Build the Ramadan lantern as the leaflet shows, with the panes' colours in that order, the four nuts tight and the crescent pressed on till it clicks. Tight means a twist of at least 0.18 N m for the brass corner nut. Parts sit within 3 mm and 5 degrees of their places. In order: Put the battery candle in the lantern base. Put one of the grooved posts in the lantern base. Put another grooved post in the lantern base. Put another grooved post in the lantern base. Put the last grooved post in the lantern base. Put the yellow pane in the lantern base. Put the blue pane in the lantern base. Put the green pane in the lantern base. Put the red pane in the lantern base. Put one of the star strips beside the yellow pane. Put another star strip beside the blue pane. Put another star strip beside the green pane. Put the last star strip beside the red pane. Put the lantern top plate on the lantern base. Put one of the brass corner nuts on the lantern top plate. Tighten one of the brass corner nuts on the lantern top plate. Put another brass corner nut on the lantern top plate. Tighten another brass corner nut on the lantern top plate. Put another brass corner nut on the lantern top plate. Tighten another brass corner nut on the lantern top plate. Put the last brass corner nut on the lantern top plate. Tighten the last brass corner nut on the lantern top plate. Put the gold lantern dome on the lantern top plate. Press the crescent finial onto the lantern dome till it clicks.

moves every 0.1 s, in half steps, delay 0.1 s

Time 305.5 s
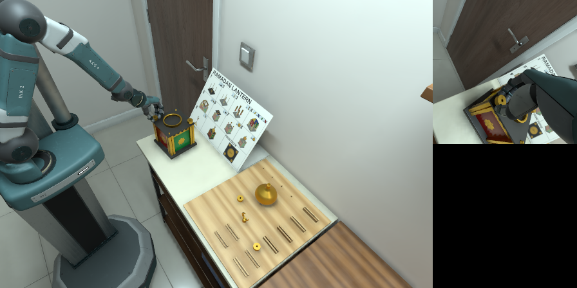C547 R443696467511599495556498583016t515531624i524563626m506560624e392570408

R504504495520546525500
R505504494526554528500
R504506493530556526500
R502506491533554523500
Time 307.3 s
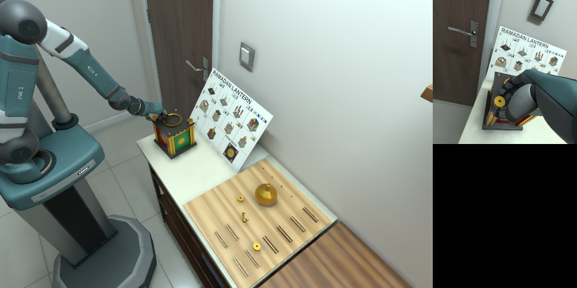C547 R444695466489593535595500530039t514519625i524575626m506572625e393570406

R500478500490492499500m501519500
R498482499477482502500t501494499m501512500
R498486499462468504500m500503500
R495488496454456508500
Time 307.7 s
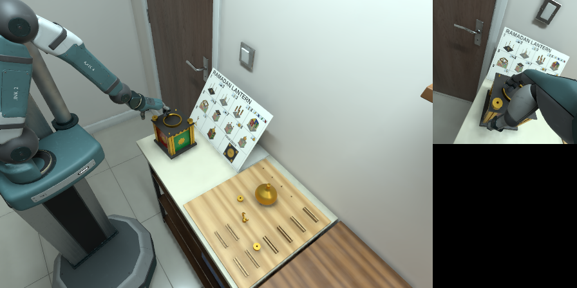C547 R443691465486596525593504538079t515500624i524593625m507595625e390568403

R495488496451450508500m500499500
R495486496453446512500
R495486496454444513500
R494486495457442516500
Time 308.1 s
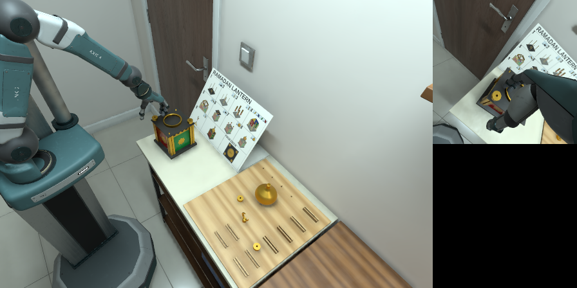C547 R442689462478596485573527563079t515500624i524594625m506594625e390568404

R492488493460440518500
R492486493463442521500
R494490495472452520500
R495492496480464517500
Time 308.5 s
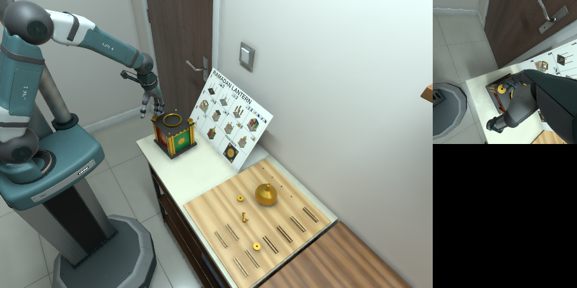C547 R441685460479585451538553576079t515500624i524594625m506594625e394572410

R497496497489480509500
hold
hold
R497514497
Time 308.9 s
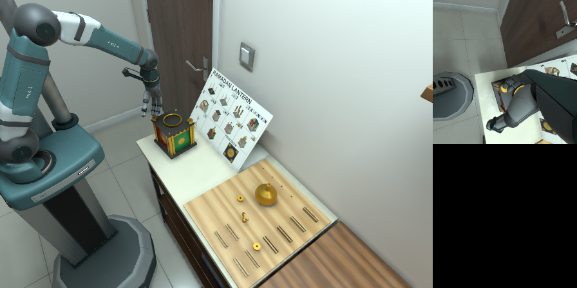C547 R441685459481580443526560576079t515500624i524594625m506594625e397575413

R497526497500504500500
R494524500500524500500
R490516502499548502500i500503500
R486512504497580503500i500506500
